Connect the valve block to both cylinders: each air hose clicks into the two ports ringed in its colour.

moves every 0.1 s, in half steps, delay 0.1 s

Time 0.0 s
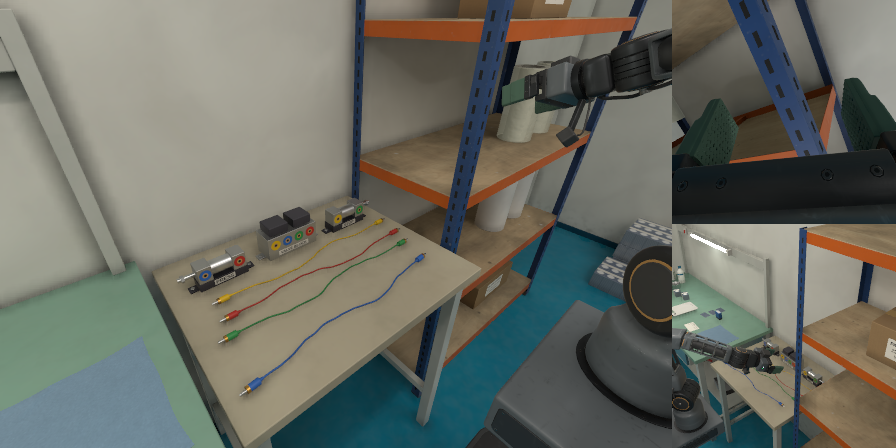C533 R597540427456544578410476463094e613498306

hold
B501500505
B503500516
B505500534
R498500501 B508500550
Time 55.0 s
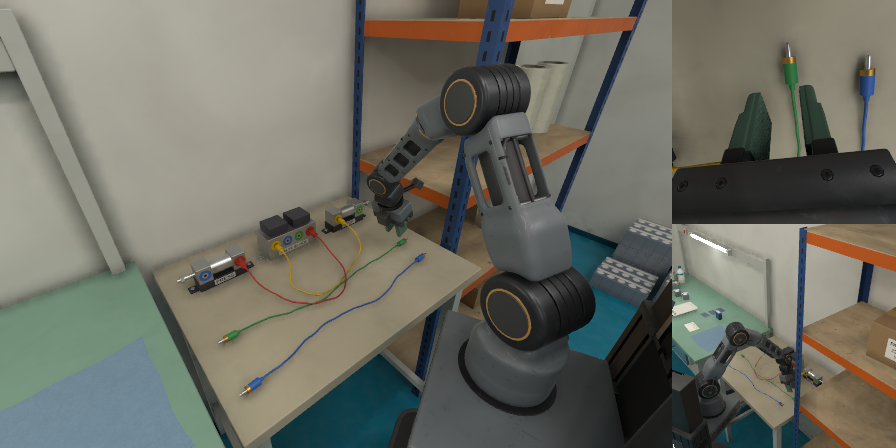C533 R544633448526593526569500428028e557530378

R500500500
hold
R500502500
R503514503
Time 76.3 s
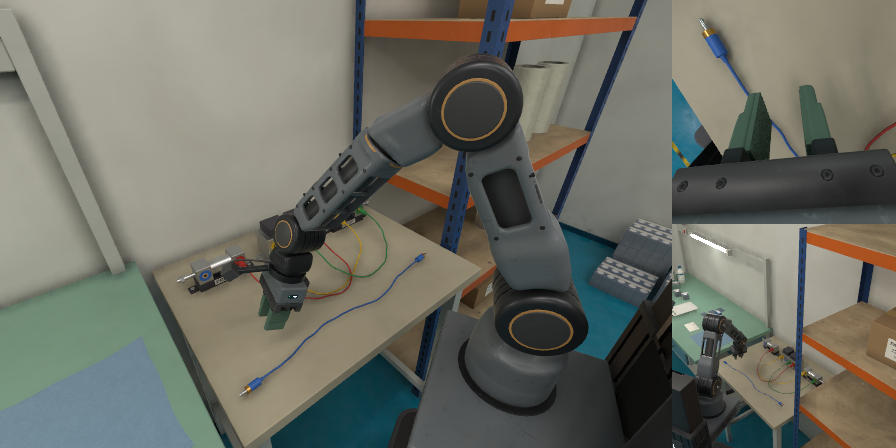C533 R467630358467593482452499588028e542524349

R490514419499464498500
R492512427498468501500
R494510441498474501500
R498506465498484501500
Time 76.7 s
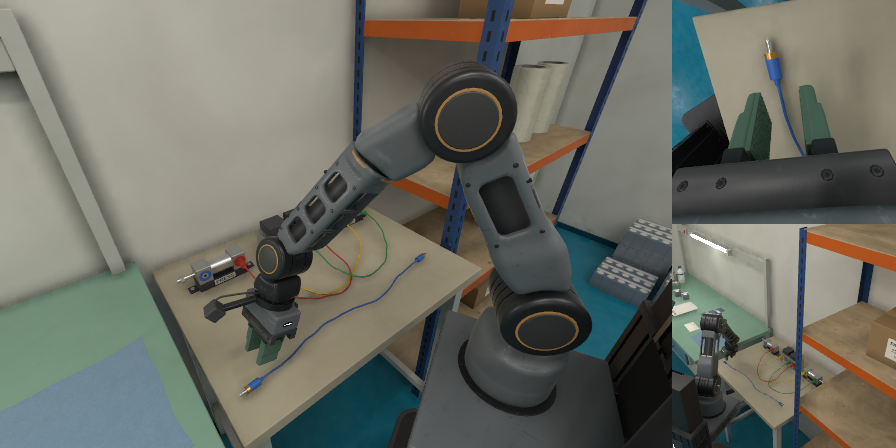C533 R466633342473593475432500573028e538526345

hold
hold
hold
hold
hold
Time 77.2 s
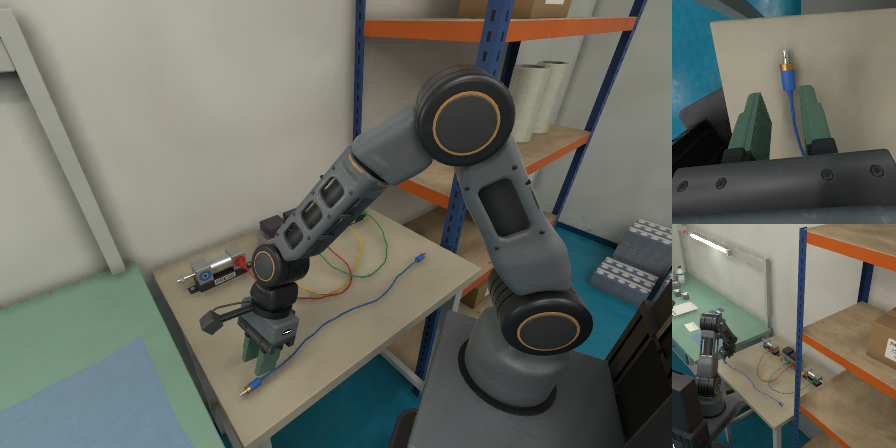C533 R465633339474593473428500570028e537526343

R496514499502502499500
R491532497502504499500
R487544493500504500500
R488544495500504500500
R493538498
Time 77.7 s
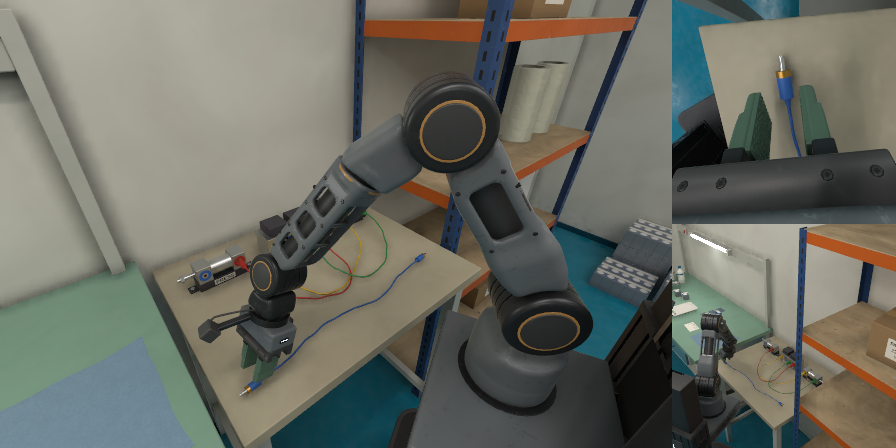C533 R464639338474593474430500571028e532529344

R497530499
R500520500
R500512500
hold
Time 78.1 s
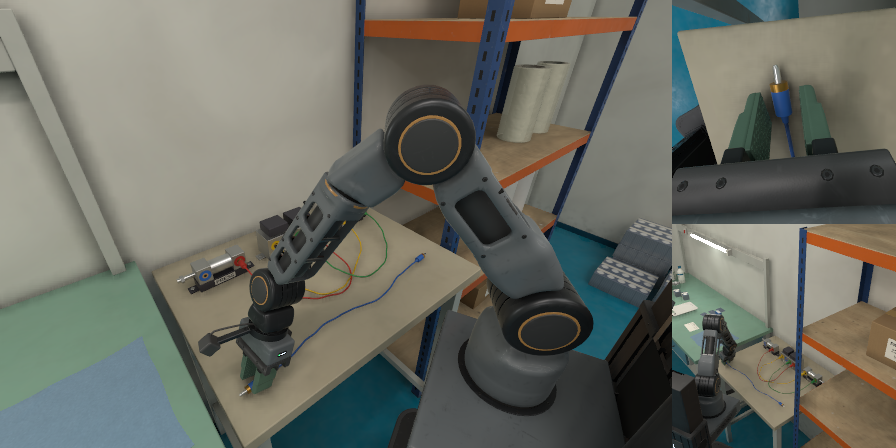C533 R463645338473593475431500572028e528532344

hold
R500502500500502500472
hold
R500502500500500500500
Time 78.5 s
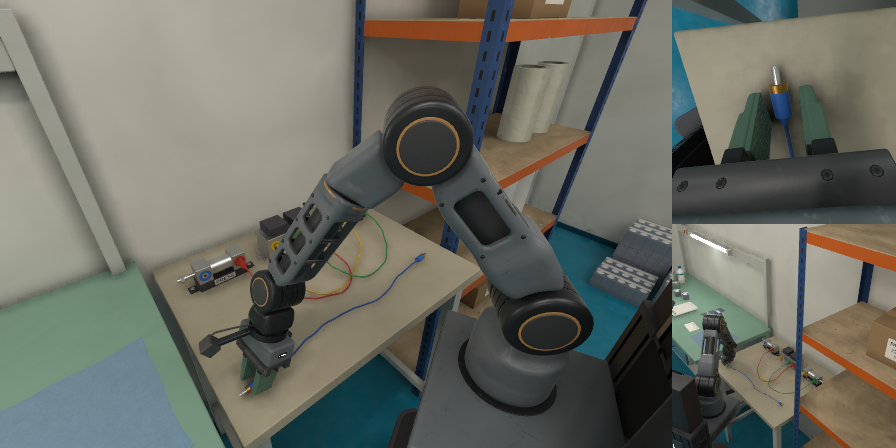C533 R463646338473593475431499572028e527533344

hold
hold
hold
hold
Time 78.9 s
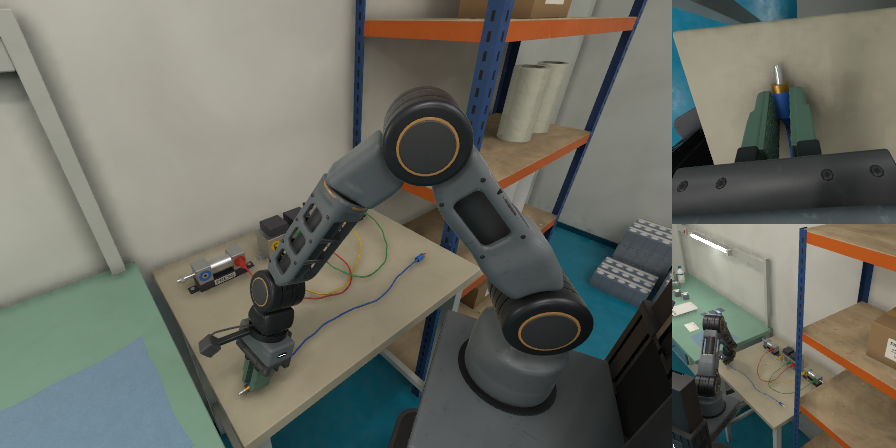C533 R463646338473593475431499572013e527533344

hold
hold
R500482500500506500500
R500460500500514500500
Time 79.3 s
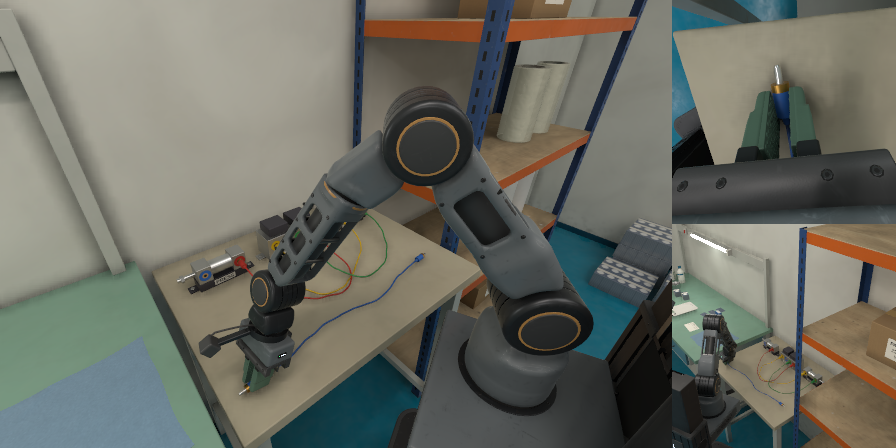C533 R463646338473593475431499572013e527533344

R499444503500526500500
R497444505500534500500
R491450513500536500500
R486460521500536500500
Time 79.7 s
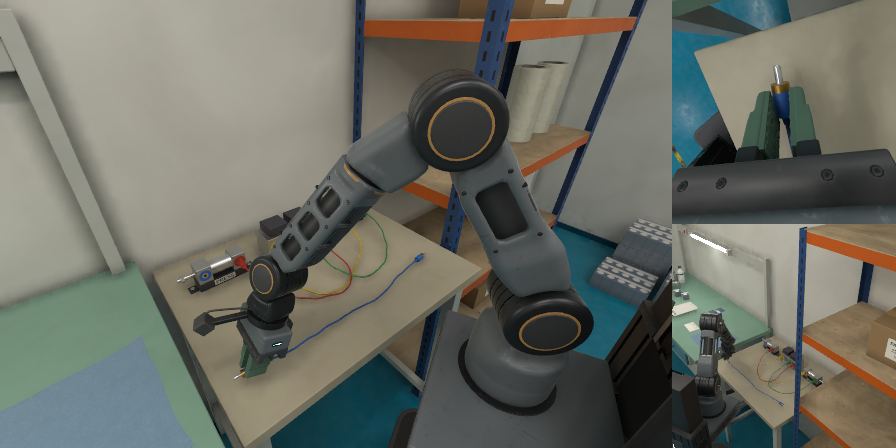C533 R462635339468593481447499585013e535527342

R477474534500536500500
R471484542502538499500
R469490549502538499500
R468492552500538500500
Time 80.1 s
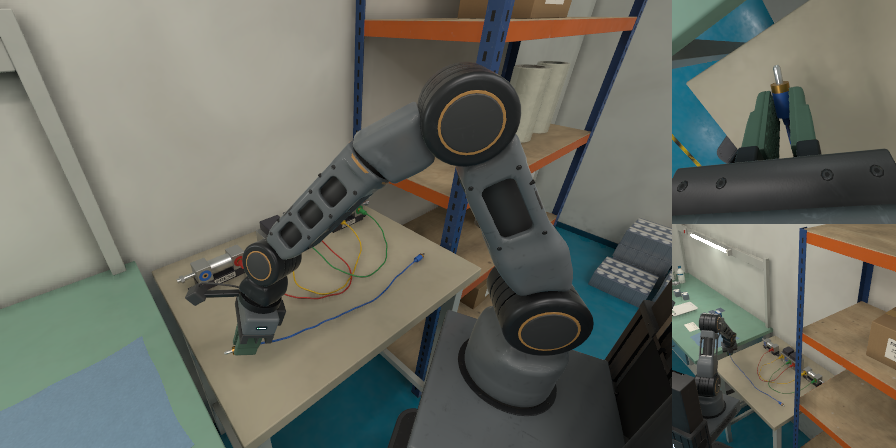C533 R457630346464593490470499596013e537526342

R466492554500538500500
R466494552500538500500
R466496552500538500500
R466498552500538500500
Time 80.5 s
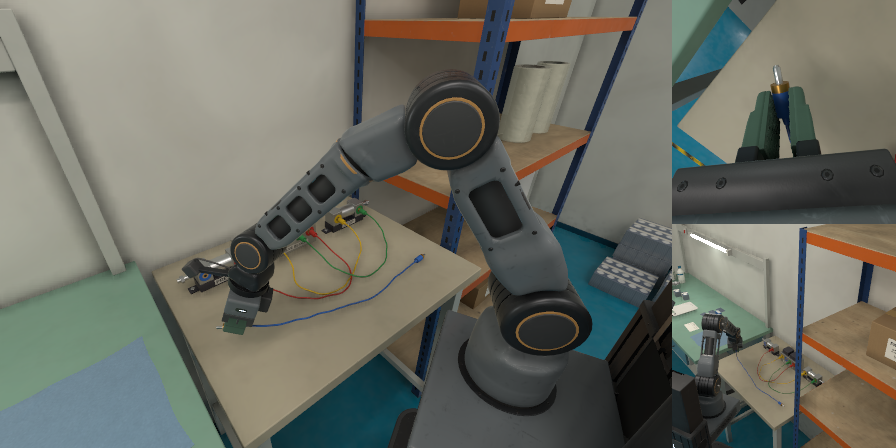C533 R450628357463593499497500600013e534528345

R466498554502538499500
R468500554502538499500
R468500552500536500500
R468502552500538500500
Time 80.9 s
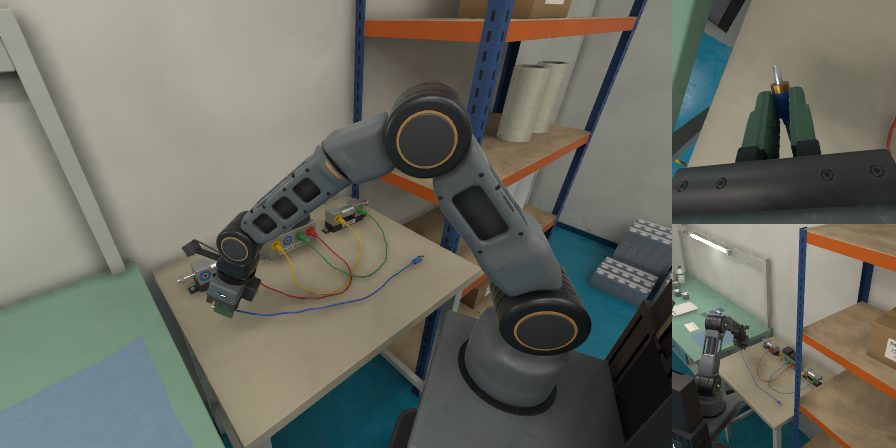C533 R443628368464593509524500597013e529532348

R468504552503538501500
R468504552503538501500
R468506552500536500500
R470508551500536500500
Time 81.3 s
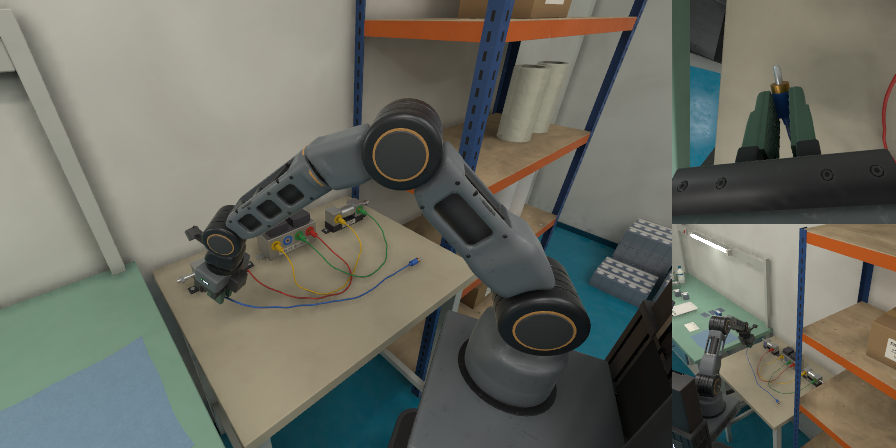C533 R436629379468593519549500587013e523537351

R471514549501538502500
R472520544503538501500
R476528537502534499500
R480530529500528500500
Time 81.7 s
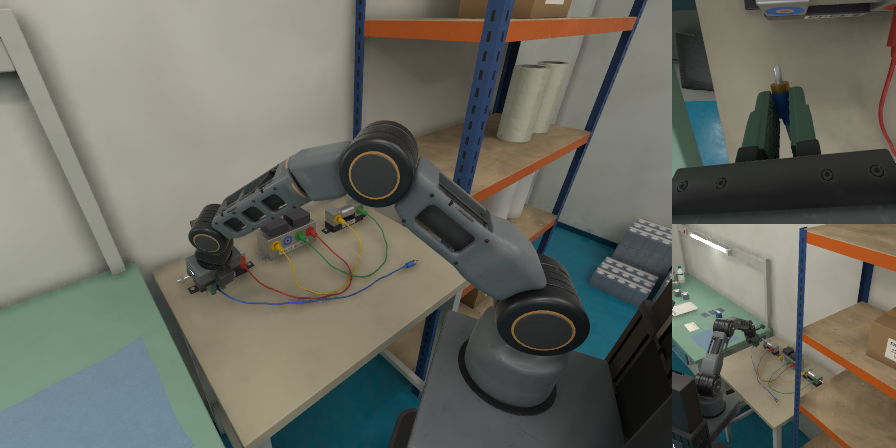C533 R430632388474593526570500571013e516545354

R488518516500518500500
R495506506
hold
hold
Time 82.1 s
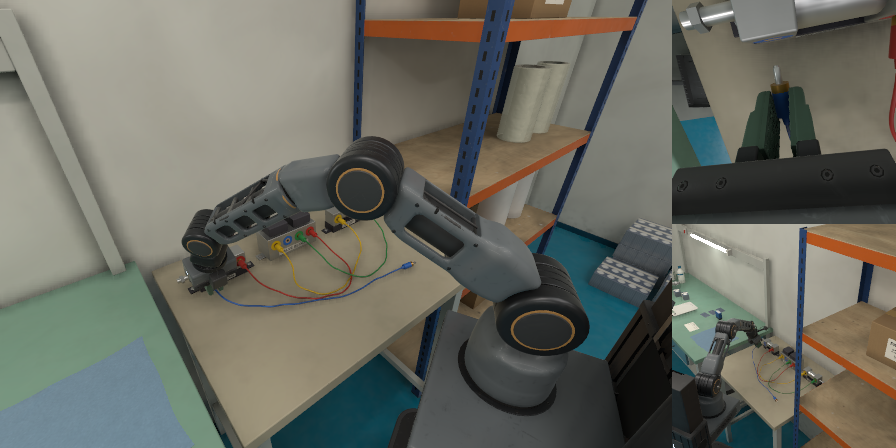C533 R428636391477593529578500563013e512551356

R493502511
R487504519498500501500
R486506521
R486502517
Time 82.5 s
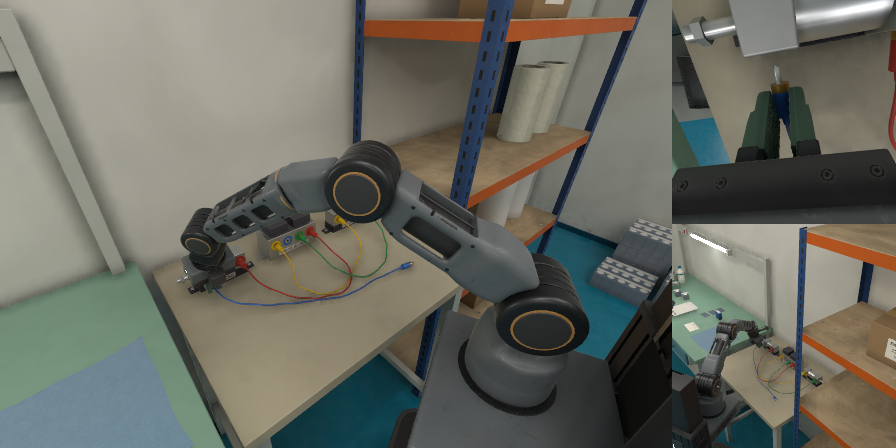C533 R426636394477593528578500563013e512553357

R488500514
R488500514
R485498519
R480498523
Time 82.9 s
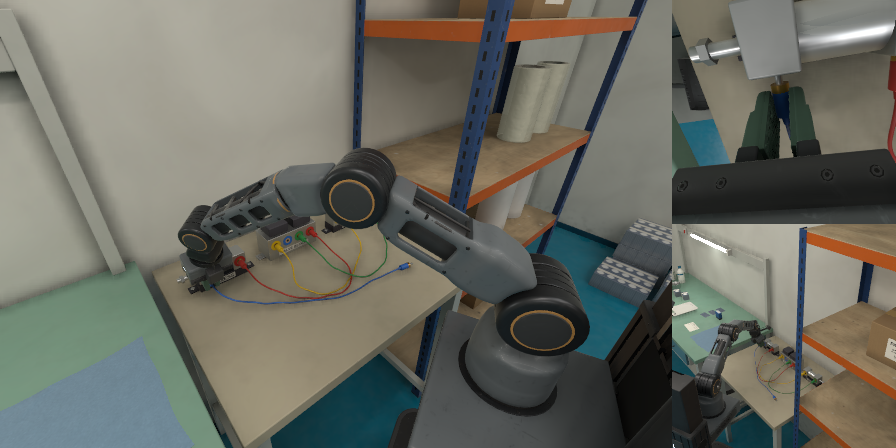C533 R424636396477593528578500563013e510557359

R483498520
R482498522
R482498524
R482498522504500505500
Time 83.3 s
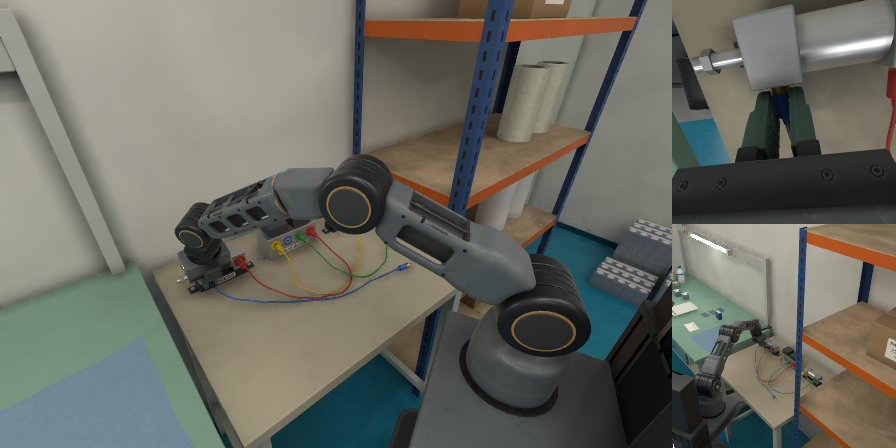C533 R423636398479594527578500563013e509560360

R484496522
hold
R482496524
R482496522
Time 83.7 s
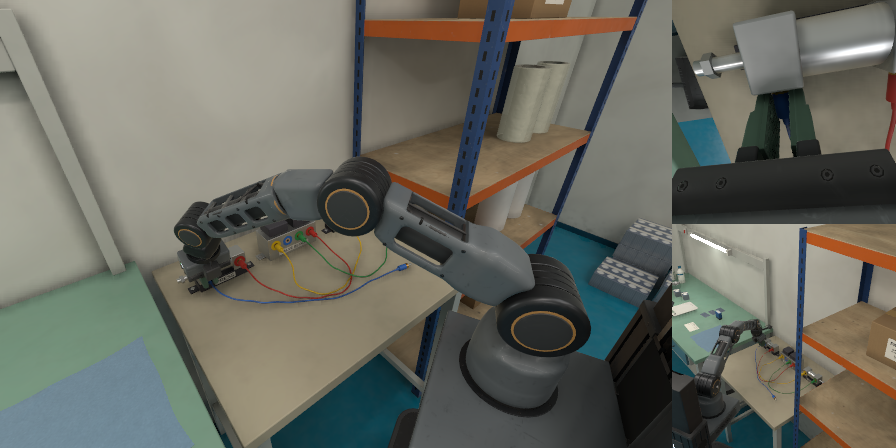C533 R423636398479594526578499563013e508561360

R488498516
R495500506
R501500502
R502500499
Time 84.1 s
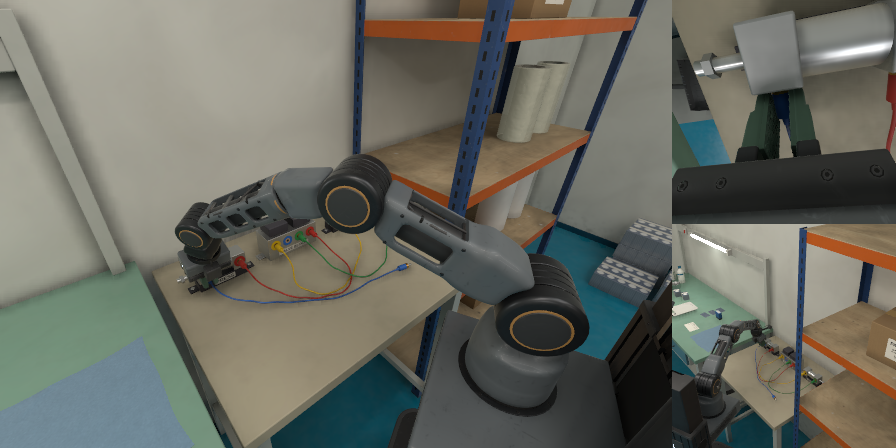C533 R423636398478594528578500563013e509560360

R502500499
hold
R502500499500500500500
R501500497
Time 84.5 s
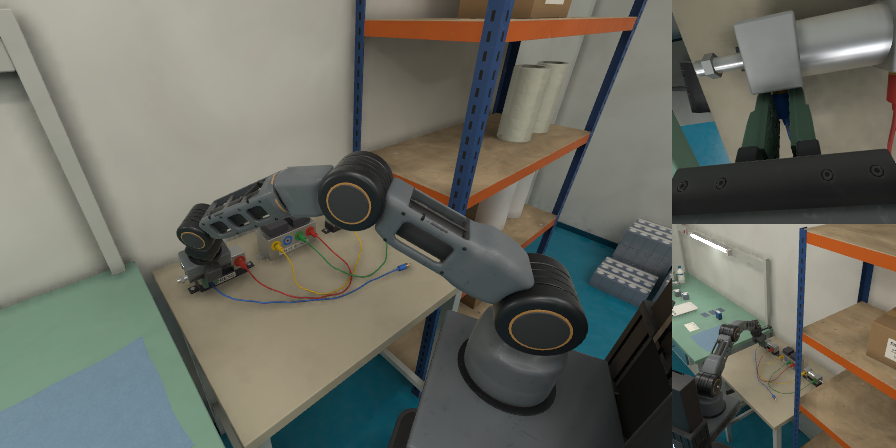C533 R423636398477593528578500563013e509558359

R501500497500500500515
hold
hold
hold
